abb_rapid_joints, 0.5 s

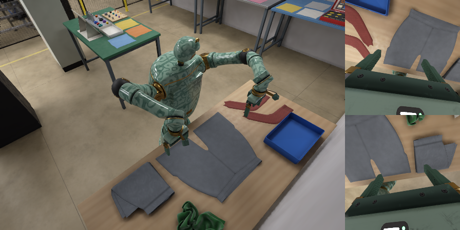R joints -4 139 13 102 164 -92 46, 433 -373 1162, 0 0 -100, 0 -100 0, 110. L joints 124 15 -99 65 156 -122 93, 555 93 1161, 0 0 -100, 0 -100 0, 110. Torso joints 305. Base. Camera 830 -697 1975, -52 41 -75, 67 74 -6
T_ROB_R: MoveAbsJ [-4.0,138.8,13.1,101.9,163.6,-92.4,45.8], vmax, fine, tool0;
T_ROB_R: g_MoveTo 110.0;
T_ROB_L: MoveAbsJ [124.5,14.6,-99.1,65.2,155.9,-122.2,92.5], vmax, fine, tool0;
T_ROB_L: g_MoveTo 110.0;
Set_torso [305.0];
Set_base [0.0,0.0,0.0];

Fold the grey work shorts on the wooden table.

T_ROB_R: MoveAbsJ [-3.9,138.8,13.1,101.9,163.5,-92.4,45.9], vmax, fine, tool0;
T_ROB_L: MoveAbsJ [124.5,14.7,-99.1,65.4,155.9,-122.2,92.7], vmax, fine, tool0;
Set_base [22.1,24.2,0.0];
